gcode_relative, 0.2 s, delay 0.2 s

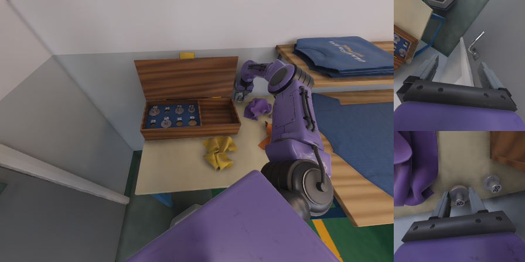R 547 -629 33, 8 -5 -100, 54 84 0, 43. L 471 350 491, 0 0 -100, 0 100 0, 94. Base. Head -31 54. Camera 113 -39 614, 50 -30 -81, -52 -85 0

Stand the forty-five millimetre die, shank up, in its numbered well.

T1 G91 G1 X-1.2 Y0.7 Z5.9 A0.0 B0.0 C0.0 S33.5
